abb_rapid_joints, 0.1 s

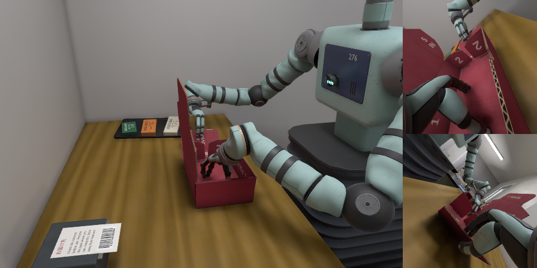R joints 22 37 1 82 133 -112 -49, 441 -268 45, 9 40 -91, -4 92 40, 20, tips 13 23 104, 18 55 105, 3 56 105. L joints 37 25 -43 102 66 -79 19, 436 6 13, 2 -2 -100, -50 87 -3, 80, tips 13 7 104, 18 -85 105, 3 -85 105. Torso joints 290. Base. Camera 620 701 481, -18 -90 -40, -98 19 0
T_ROB_R: MoveAbsJ [21.8,37.2,1.1,82.0,133.4,-111.8,-48.7], vmax, fine, tool0;
T_ROB_R: g_MoveTo 20.4;
T_ROB_R: Set_thumb [12.6,22.5,104.3];
T_ROB_R: Set_index [18.0,55.1,105.4];
T_ROB_R: Set_middle [3.3,55.9,105.2];
T_ROB_L: MoveAbsJ [37.2,24.9,-42.8,101.8,65.8,-78.6,18.9], vmax, fine, tool0;
T_ROB_L: g_MoveTo 79.9;
T_ROB_L: Set_thumb [12.6,7.1,103.6];
T_ROB_L: Set_index [17.5,-85.4,105.5];
T_ROB_L: Set_middle [3.4,-85.4,105.0];
Set_torso [289.8];
Set_base [0.0,0.0,0.0];

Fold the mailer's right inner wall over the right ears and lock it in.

T_ROB_R: MoveAbsJ [22.0,37.3,0.2,84.6,130.6,-110.4,-46.8], vmax, fine, tool0;
T_ROB_R: g_MoveTo 12.9;
T_ROB_R: Set_thumb [12.6,26.5,104.3];
T_ROB_R: Set_index [18.0,49.7,105.4];
T_ROB_R: Set_middle [3.3,50.9,105.2];
T_ROB_L: MoveAbsJ [37.1,24.5,-43.3,100.2,65.7,-78.2,18.1], vmax, fine, tool0;
T_ROB_L: g_MoveTo 64.6;
T_ROB_L: Set_thumb [14.7,2.3,104.5];
T_ROB_L: Set_index [17.6,-85.3,105.6];
T_ROB_L: Set_middle [2.6,-85.9,106.6];
